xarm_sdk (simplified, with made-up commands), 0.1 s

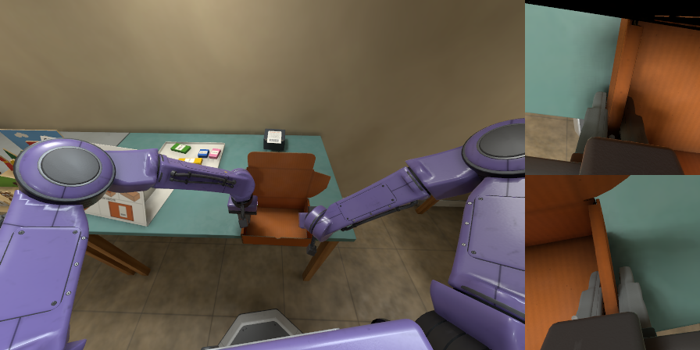R 446 -227 37, 53 -16 -84, -18 -98 7, 16. L 471 15 43, 0 0 -100, -19 -98 0, 14. Base. Camera 128 -10 638, 69 -8 -72, -12 -99 0
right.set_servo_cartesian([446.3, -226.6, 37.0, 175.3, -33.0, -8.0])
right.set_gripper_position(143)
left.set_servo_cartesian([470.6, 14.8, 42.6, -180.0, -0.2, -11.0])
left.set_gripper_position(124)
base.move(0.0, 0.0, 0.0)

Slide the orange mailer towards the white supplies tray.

right.set_servo_cartesian([447.0, -229.4, 17.4, 174.0, -33.0, -7.9])
right.set_gripper_position(106)
left.set_servo_cartesian([470.4, 14.9, 40.9, -179.9, -0.1, -11.6])
left.set_gripper_position(74)
